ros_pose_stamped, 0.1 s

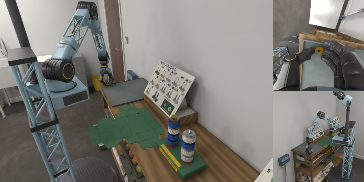R 525 430 36, 0 0 -100, 100 -6 0, 25, tips 0 -23 175, 30 21 177, 0 25 178, -30 19 177. Base. Camera -86 -1053 740, 48 75 -45, 83 -56 -5
pose: {position: {x: 0.5246, y: 0.4297, z: 0.0361}, orientation: {x: -0.729, y: -0.684, z: 0.003, w: 0.000}}
gripper: {position: 0.0253}
thumb: {thumb_x: 0.0000, thumb_y: -0.0232, thumb_z: 0.1748}
index: {index_x: 0.0303, index_y: 0.0208, index_z: 0.1770}
middle: {middle_x: 0.0000, middle_y: 0.0254, middle_z: 0.1783}
ring: {ring_x: -0.0303, ring_y: 0.0194, ring_z: 0.1768}
base: {forward: 0.0000, left: 0.0000, turn_left: 0.000}

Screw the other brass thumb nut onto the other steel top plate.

pose: {position: {x: 0.5247, y: 0.4246, z: 0.0529}, orientation: {x: -0.726, y: -0.688, z: 0.003, w: 0.000}}
gripper: {position: 0.0101}
thumb: {thumb_x: 0.0000, thumb_y: -0.0184, thumb_z: 0.1740}
index: {index_x: 0.0303, index_y: 0.0206, index_z: 0.1768}
middle: {middle_x: 0.0000, middle_y: 0.0182, middle_z: 0.1762}
ring: {ring_x: -0.0303, ring_y: 0.0186, ring_z: 0.1772}
